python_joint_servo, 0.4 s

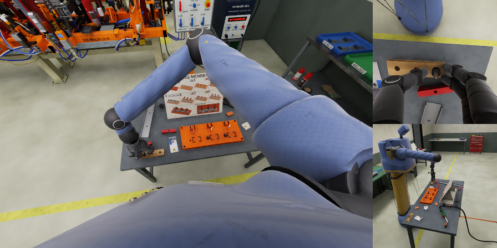R joints 83 -7 -116 109 -68 -15 114, 437 210 42, 0 0 -100, -1 100 0, 30, tips 0 -27 176, 15 25 178, -15 26 178. Torso joints 857. Base. Head -8 58. Camera 125 -11 837, 52 -7 -85, -14 -99 0
arm.servo_j([1.456, -0.114, -2.024, 1.907, -1.192, -0.258, 1.991])
arm.gripper.move(0.030)
arm.move_thumb(0.000, -0.027, 0.176)
arm.move_index(0.015, 0.025, 0.178)
arm.move_middle(-0.015, 0.026, 0.178)
torso.move(0.857)
base.move(0.000, 0.000, 0.000)
head.move(-0.139, 1.013)

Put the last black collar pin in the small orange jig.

arm.servo_j([1.458, -0.113, -2.020, 1.910, -1.194, -0.255, 1.993])
arm.gripper.move(0.029)
arm.move_thumb(0.000, -0.025, 0.177)
arm.move_index(0.015, 0.023, 0.178)
arm.move_middle(-0.015, 0.023, 0.178)
